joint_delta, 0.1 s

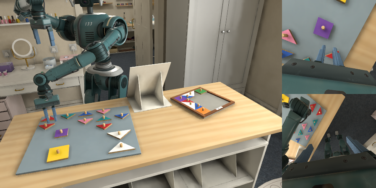R joints 119 10 -91 83 -62 97 -105, 416 18 405, 0 0 -100, 0 -100 0, 110. L joints 81 20 -105 65 -107 74 105, 587 171 63, 17 23 -96, 80 -60 0, 24. Torso joints 482. Base. Camera 1074 1006 613, -76 -47 -45, -51 86 -4

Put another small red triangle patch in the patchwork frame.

R500499500500500500500500 L486411510392508520530500 B500500500
